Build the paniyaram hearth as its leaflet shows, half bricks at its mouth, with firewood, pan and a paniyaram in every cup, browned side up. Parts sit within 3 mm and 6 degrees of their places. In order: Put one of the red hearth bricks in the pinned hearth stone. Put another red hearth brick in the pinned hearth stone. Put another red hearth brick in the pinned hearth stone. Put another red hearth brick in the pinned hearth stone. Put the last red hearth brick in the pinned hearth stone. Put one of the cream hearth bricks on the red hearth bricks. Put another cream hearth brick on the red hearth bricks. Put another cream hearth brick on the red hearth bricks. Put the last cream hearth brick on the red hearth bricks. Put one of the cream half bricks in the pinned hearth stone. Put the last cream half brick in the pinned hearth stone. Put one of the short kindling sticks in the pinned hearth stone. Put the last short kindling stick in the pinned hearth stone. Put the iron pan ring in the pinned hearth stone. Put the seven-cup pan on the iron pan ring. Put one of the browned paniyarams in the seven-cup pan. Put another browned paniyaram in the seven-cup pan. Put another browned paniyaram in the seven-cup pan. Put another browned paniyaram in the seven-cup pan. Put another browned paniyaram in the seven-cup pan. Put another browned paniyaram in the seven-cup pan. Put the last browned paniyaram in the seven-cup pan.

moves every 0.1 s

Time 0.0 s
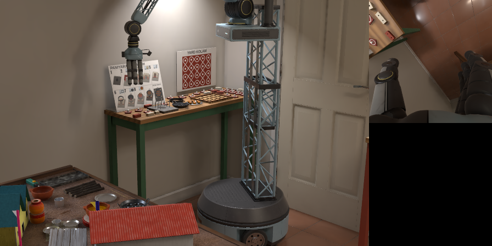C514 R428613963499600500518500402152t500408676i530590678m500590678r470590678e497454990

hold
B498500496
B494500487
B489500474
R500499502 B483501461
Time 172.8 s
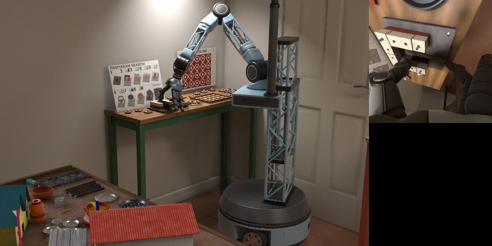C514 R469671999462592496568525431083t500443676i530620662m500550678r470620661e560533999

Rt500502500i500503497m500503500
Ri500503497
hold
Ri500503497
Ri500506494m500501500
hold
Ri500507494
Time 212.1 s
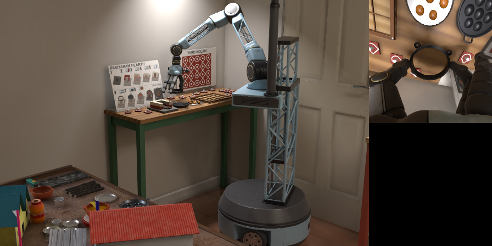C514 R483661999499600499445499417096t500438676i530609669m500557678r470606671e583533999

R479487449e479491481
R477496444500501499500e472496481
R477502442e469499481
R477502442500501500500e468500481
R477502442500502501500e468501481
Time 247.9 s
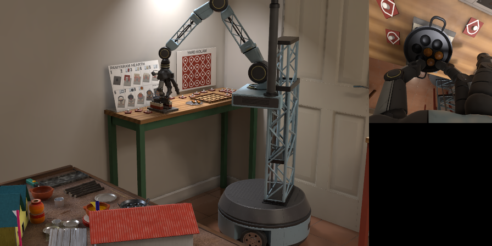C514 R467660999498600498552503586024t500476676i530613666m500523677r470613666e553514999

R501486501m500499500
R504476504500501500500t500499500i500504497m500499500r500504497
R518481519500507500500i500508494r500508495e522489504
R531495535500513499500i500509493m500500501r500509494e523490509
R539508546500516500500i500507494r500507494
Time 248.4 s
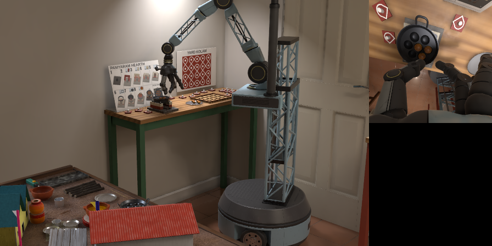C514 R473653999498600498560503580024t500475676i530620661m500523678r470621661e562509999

R541515546500516500500i500504496
R541519546500516500500r500503497
R541519546500517499500i500504496
R541518547500517499500r500505496
R541518546501516500500i500505496r500505496
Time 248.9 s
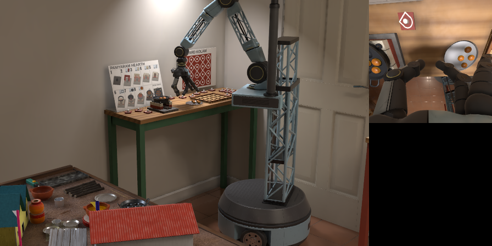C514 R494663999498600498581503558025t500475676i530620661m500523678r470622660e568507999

R541518545501516500500i500505496
R538517543501515499500e506502520
R531514535500512499500e504503518
R522510525500508500500e502502512
R511505512501504500500e500501504
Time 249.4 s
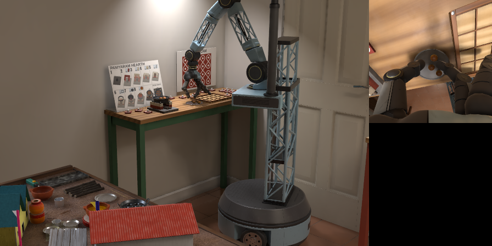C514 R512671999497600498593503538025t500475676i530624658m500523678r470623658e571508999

R504501503501502499500
hold
hold
R500500500
hold
hold
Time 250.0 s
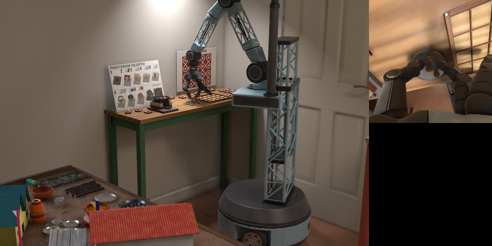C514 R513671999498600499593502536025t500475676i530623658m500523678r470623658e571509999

hold
R500507499
R500515499
R500519499
R500516499t500502500i500501499m500498500r500501499
R500509499t500506500m500494500
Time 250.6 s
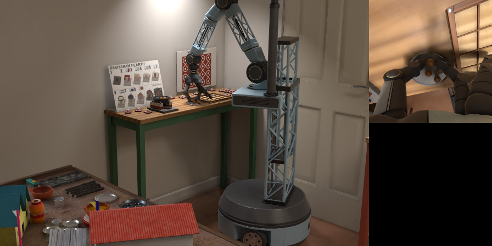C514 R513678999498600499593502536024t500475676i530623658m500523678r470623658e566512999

R500503500
Rt500505500m500495500
Rt500501500m500499500
Rt500502499i500499500m500497499r500500499
Ri500498502r500498501
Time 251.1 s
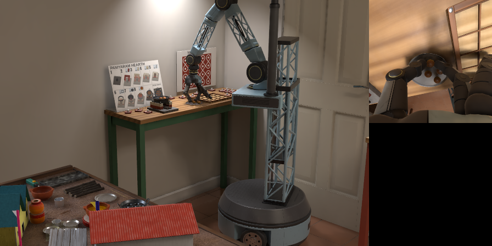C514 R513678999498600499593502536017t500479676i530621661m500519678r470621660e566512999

Rt500503499i500498502m500495499r500498502
Ri500499500r500499500
hold
R500501500
R499492499i500496503m500496499r500503498
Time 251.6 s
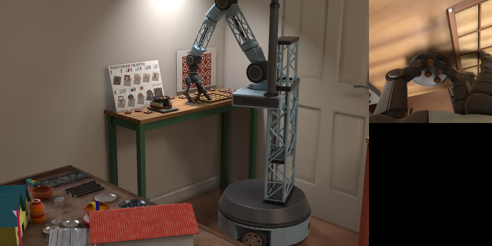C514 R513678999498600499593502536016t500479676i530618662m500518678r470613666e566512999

R495482496
R482477485500499500500
R468479475500498500500i500497502
R458482468500497500500
R455481465500497500500e491500484
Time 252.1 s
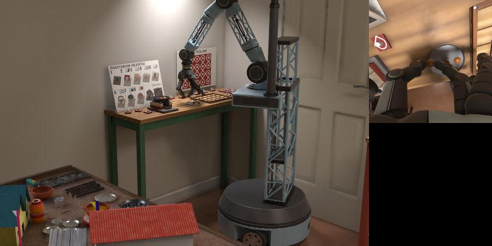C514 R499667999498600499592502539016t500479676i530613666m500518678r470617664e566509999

R455481463500497500500
R454481464500496500500
R454481464500496500500
R454481464499497501500
R455481464499497501500
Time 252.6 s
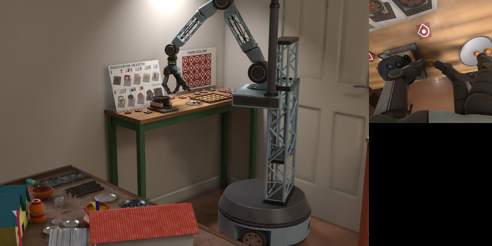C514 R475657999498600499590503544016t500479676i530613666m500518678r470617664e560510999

R455483465500497500500
R458491467500497500500e480510492
R465502472e479512496
R480514485500499501500
R493521494
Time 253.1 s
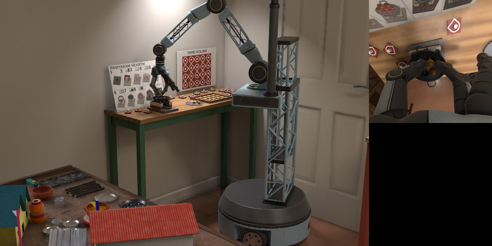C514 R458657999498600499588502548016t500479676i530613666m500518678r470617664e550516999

R500516499
hold
hold
hold
hold
R500501501
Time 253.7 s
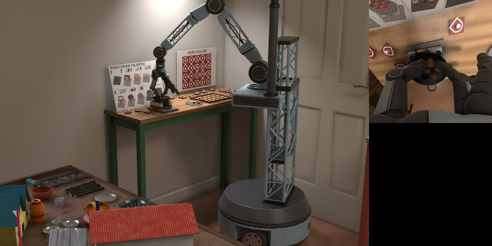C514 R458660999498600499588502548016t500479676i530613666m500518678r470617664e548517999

Rm500497499r500501499
Rt500501500m500499500
R500500501t500499500m500501500r500501500
Rr500501499
Rt500499500m500501500
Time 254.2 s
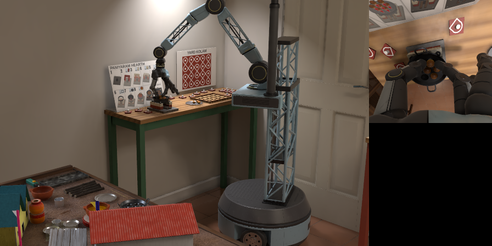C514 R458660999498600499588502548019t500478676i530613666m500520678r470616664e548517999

Rt500498500m500501500
Rt500497500m500504500
Rt500497500r500500501
Rm500503500
Rr500500501
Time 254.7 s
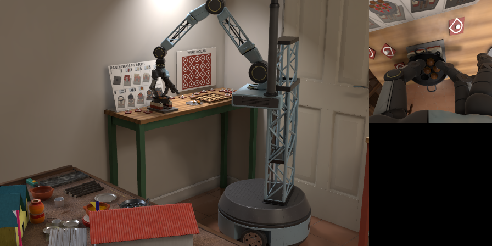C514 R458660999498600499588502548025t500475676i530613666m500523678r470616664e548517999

hold
Rr500501499
R501497500
R502485501
R506475503500499500500i500505497r500503497
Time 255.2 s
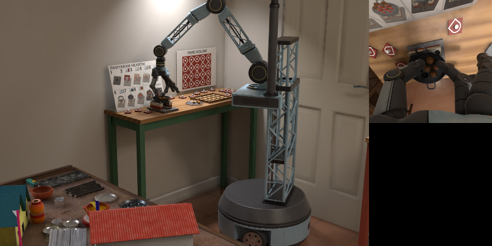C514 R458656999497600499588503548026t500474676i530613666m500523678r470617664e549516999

R524481512500494500500i500508494r500505496
R544497522500489499500i500509493r500506495
R555509527500487499500i500507494r500505495
R557515528500487498500i500505496r500503497
R557518528500487498500
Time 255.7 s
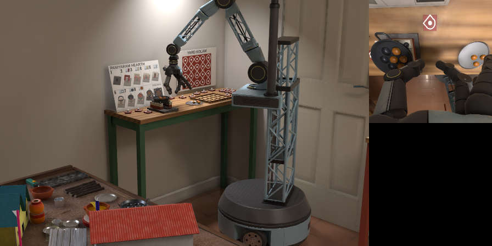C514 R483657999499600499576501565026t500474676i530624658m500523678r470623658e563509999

R557519529501488499500
R557519528501488499500e521493514
R557518527501487498500e520495515
R556518528501487498500i500500499
R553517526501488499500
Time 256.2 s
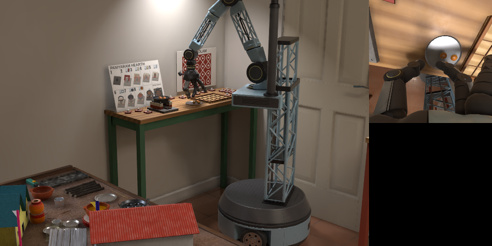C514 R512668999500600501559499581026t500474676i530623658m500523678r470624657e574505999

R543513520501491499500i500501499
R531509515501493499500
R516505508
hold
hold
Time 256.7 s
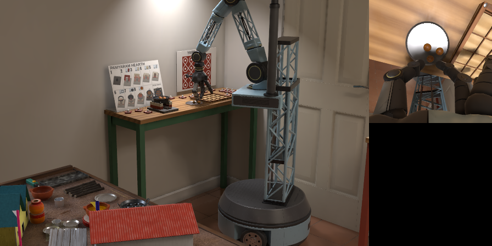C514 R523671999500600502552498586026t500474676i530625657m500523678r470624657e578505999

hold
hold
R500508500
R499515499
R499518499
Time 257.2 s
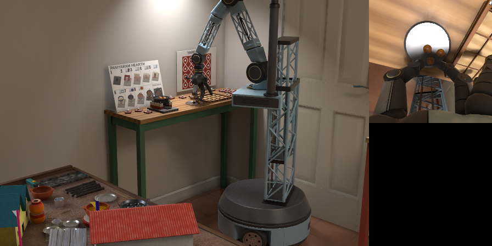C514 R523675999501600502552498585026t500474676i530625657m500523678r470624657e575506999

R500515499t500503500m500498500
R501509499t500506500m500495500
R500503500
Rt500506500m500495500
Rt500506500m500494500
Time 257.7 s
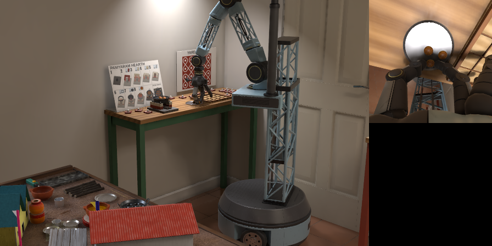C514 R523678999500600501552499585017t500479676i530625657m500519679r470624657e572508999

Rt500503499i500499501m500496499r500499501
Ri500495505m500496498r500496504
Ri500493506r500494505
Rr500493506
hold
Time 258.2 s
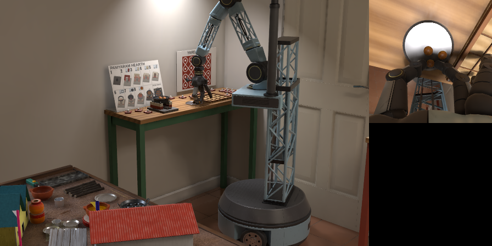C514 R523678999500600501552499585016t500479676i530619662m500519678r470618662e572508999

R500501500i500496503r500495504
R499492500
R495482498500499499500
R480478491500496500500i500497502r500498501
R464480483500493500500
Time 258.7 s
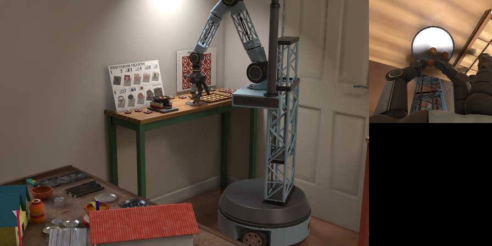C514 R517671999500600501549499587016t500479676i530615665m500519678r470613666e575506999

R452483479500491499500
R449482477500490500500e486504495
R448482476500490500500e486505497
R448482477500490500500
R447482476500490500500
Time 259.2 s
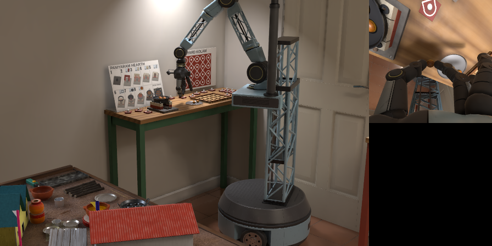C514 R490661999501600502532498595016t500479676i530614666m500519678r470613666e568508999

R447482476499491501500
R448483476499492501500
R448484475500492501500
R449486471500492500500
R452490470500493500500
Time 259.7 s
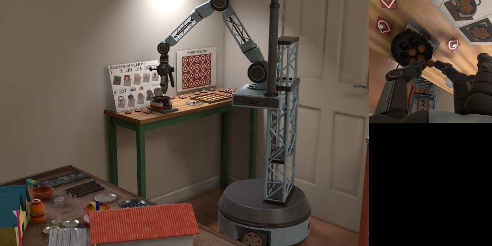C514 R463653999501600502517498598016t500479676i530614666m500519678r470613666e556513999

R460499472
R470507476
R484514485e484511501
R494518495e490508504
R500513501
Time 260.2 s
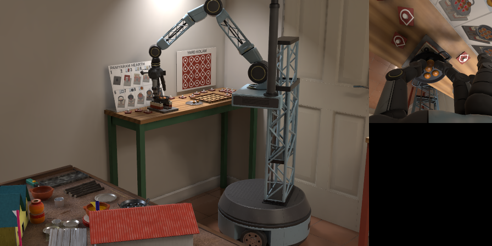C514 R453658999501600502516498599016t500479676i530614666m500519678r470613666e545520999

hold
hold
hold
hold
hold
R500501500
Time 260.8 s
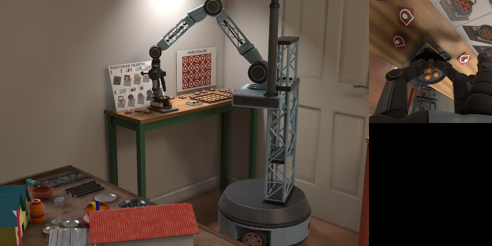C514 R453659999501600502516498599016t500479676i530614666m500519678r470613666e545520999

R500503500t500502499m500497499
Rt500501500m500499500
R501501500t500499500m500501500
hold
Rt500499500m500501500
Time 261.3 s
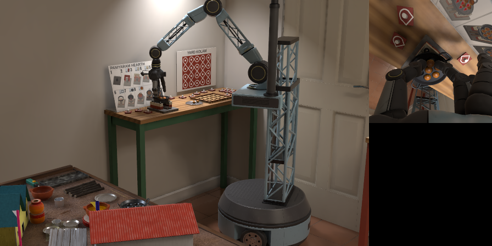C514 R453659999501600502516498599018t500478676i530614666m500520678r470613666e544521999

Rt500498500m500501500
Rt500497500m500503500
Rt500497500
Ri500505496r500505496
Ri500508494r500508494
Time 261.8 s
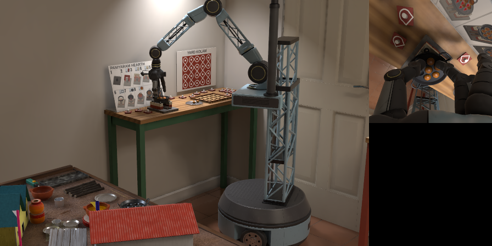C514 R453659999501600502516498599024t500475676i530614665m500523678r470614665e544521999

Ri500509493r500509493
Ri500507495r500507495
R500497500r500504496
R501486501i500502498r500502498
R505476503500498500500r500501499
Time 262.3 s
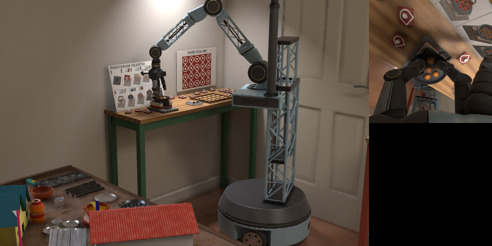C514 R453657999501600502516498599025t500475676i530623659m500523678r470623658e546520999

R521480514499492500500i500503497
R538493526499485500500
R548505534499482500500
R551512534499481500500
R551516533499480500500
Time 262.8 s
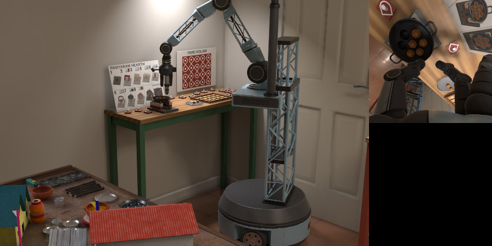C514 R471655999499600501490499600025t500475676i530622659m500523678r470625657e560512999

R551517534499480499500e526493522
R551516534499481499500e525494522
R551516535498481499500
R551516534499481499500
R551516534499481499500
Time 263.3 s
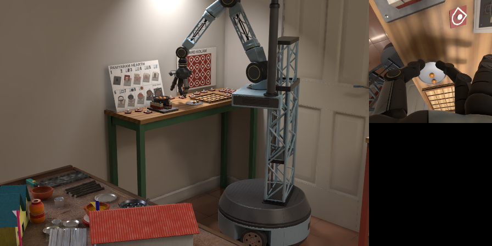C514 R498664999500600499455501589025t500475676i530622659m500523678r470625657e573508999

R550515533499482499500
R547514532499483499500
R538512525500486499500
R527509517500490499500
R514504509500495499500
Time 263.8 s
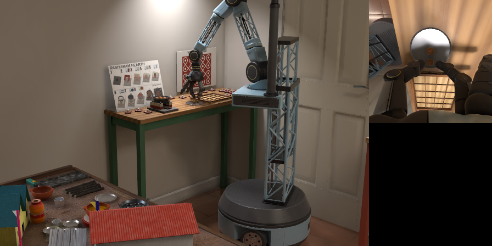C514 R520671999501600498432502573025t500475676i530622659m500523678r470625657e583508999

R505501503500498499500
R500500500
hold
hold
hold
hold
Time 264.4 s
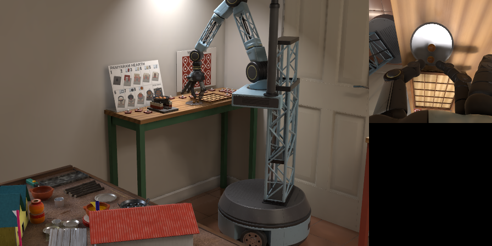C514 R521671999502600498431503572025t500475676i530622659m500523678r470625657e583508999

R501508501
R502515502
R501518501
R500516500t500503500i500502498m500498500
R500510500t500506500m500494500
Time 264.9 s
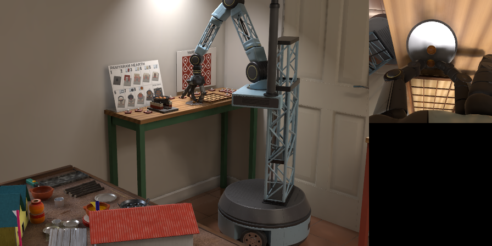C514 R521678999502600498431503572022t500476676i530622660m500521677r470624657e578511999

hold
Rt500506500i500503497
Rt500502499m500499500
Rt500503499i500501499m500497499r500496503
Ri500499500r500493506
Rt500504499i500499501m500496499r500493506
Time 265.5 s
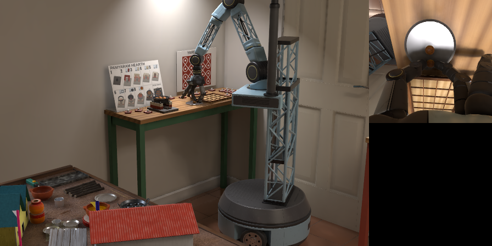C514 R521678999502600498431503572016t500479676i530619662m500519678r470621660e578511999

Rr500494505
Ri500501499r500495504
R500500499
R499491498
R494481495500499500500i500498501r500498501e512492491
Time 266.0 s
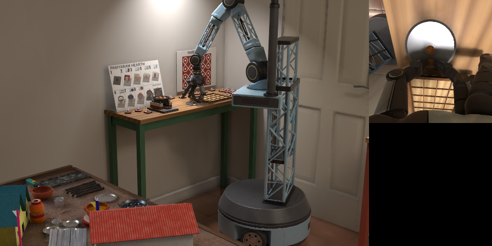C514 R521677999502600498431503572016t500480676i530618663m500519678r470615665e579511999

R480477485500497500500i500497502e506493488
R466479474500496500500i500496503e494496487
R455481467500494500500i500497502
R453481464500494500500
R452481464500494500500
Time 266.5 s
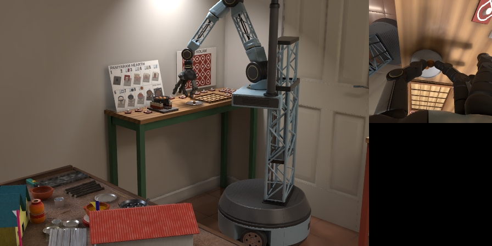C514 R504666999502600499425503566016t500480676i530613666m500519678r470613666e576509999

R451481463500494500500
R452481463500494500500
R452481464499494501500
R452481464499494501500e479508496
R452481463500494500500e477510496
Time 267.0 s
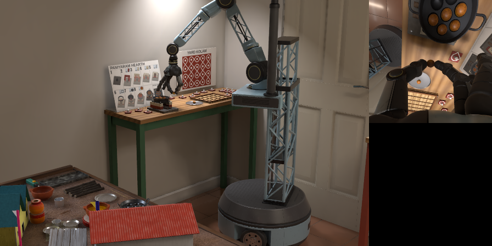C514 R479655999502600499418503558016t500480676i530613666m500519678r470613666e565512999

R452484462500495500500
R453489461500495501500
R458500465
R466512470
R479522482
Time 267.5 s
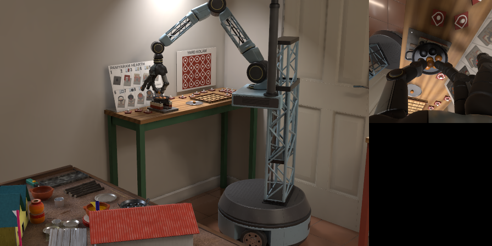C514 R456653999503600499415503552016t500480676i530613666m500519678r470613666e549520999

R493525493
R501517500
hold
hold
hold
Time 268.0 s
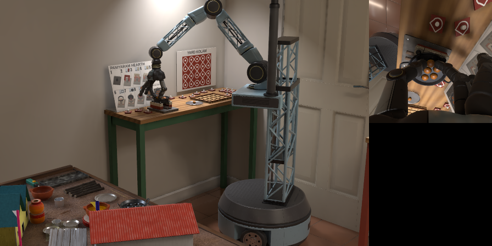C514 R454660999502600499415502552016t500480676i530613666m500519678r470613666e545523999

hold
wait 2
R501501501t500502499m500496499
Rt500501500m500499500
Rt500499500m500501500
hold
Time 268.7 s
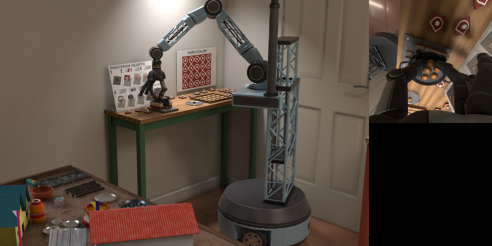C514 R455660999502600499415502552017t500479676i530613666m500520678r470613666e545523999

Rt500499500m500501500
Rt500499500m500501500
Rt500497500m500503500
Rt500496500m500504500
hold
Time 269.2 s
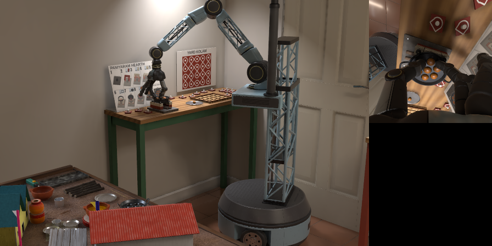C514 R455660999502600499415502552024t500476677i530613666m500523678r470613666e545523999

Rm500502500
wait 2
R500498500
R500487500
R504477503500499500500i500504497m500499500r500504497
R519479514500496500500i500508494r500508494e523486506
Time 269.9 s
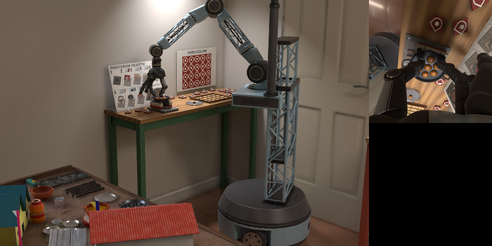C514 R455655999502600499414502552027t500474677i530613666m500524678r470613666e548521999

R534490527500493500500i500509493r500509493e531483512
R544502535500492500500t500500499i500508494r500508494e533484513
R547510536500492501500i500505496e532486512
R547514535500492501500e530489512
R547514537500491500500r500501499
